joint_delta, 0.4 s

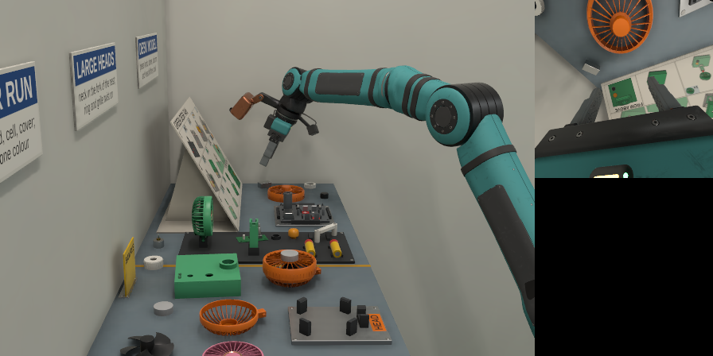R joints 26 33 62 18 68 -52, 969 -373 110, 39 13 -91, -36 93 -3, 77. Base. Camera 77 1109 509, 50 -83 -26, -86 -52 1

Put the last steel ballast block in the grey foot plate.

R511571409500565418500 B500500500
